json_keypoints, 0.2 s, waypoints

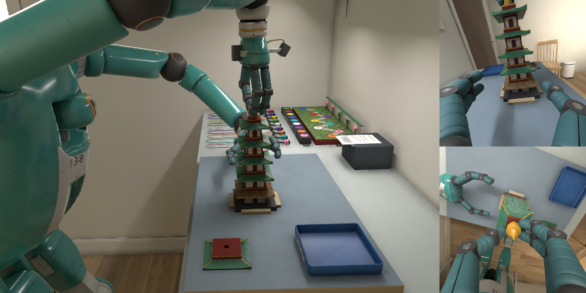R 544 -15 258, 1 0 -100, 32 -95 0, 19, tips 0 -19 145, 12 18 147, -12 17 146. L 557 82 99, 2 -100 -3, -98 -1 -21, 100, tips 0 59 146, 12 -58 147, -12 -58 147. Base. Camera 459 -795 464, 1 93 -36, 100 -2 -3
{"right": {"points": [542.9, -15.3, 377.7, 537.4, 3.5, 257.7, 550.0, -33.7, 257.7], "thumb": [0.0, -18.9, 145.3], "index": [11.5, 17.7, 147.1], "middle": [-11.5, 17.2, 146.4]}, "left": {"points": [554.7, 201.6, 102.9, 498.1, 81.1, 86.7, 615.2, 82.2, 111.3], "thumb": [0.0, 58.9, 145.6], "index": [11.5, -57.9, 147.0], "middle": [-11.5, -57.9, 147.0]}, "base": [0.0, 0.0, 0.000]}

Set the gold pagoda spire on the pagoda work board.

{"right": {"points": [542.8, -15.1, 377.8, 537.6, 2.6, 257.7, 549.6, -32.6, 257.8], "thumb": [0.0, -18.1, 145.2], "index": [11.5, 17.5, 145.8], "middle": [-11.5, 15.5, 146.5]}, "left": {"points": [554.7, 201.7, 102.9, 497.7, 81.2, 86.7, 615.7, 82.3, 111.4], "thumb": [0.0, 59.6, 145.4], "index": [11.5, -58.6, 146.7], "middle": [-11.5, -58.6, 146.7]}, "base": [-0.1, -0.1, 0.000]}
